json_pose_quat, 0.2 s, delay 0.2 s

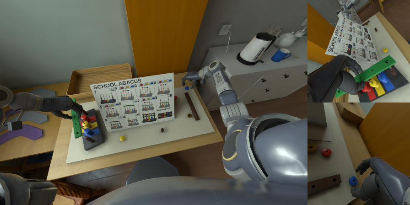R 598 -374 48, 0 0 -100, 72 70 0, 46, tips 15 16 124, 24 77 125, 6 78 125, -10 40 66, -21 39 59. L 410 311 199, 0 0 -100, -29 96 0, 21, tips 14 -27 125, 23 -62 125, 6 -63 125, -10 -43 56, -22 -41 51. Base. Head -11 57. Camera 102 -13 689, 53 -11 -84, -20 -98 0
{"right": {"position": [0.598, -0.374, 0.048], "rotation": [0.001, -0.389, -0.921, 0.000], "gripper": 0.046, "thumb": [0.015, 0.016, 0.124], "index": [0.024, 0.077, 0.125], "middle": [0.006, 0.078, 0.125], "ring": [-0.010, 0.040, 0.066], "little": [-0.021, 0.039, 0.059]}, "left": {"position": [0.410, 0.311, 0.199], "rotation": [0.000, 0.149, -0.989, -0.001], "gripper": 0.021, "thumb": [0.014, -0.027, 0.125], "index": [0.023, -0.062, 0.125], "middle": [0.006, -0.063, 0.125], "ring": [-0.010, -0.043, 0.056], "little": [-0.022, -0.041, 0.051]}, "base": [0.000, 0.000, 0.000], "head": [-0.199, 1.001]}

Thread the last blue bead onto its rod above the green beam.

{"right": {"position": [0.598, -0.375, 0.048], "gripper": 0.045, "index": [0.024, 0.076, 0.125]}, "left": {"position": [0.412, 0.311, 0.199], "rotation": [0.001, 0.148, -0.989, -0.001], "gripper": 0.006, "thumb": [0.017, -0.049, 0.119], "index": [0.022, -0.051, 0.122], "middle": [0.005, -0.053, 0.120], "ring": [-0.011, -0.043, 0.055], "little": [-0.021, -0.041, 0.051]}, "head": [-0.202, 1.001]}
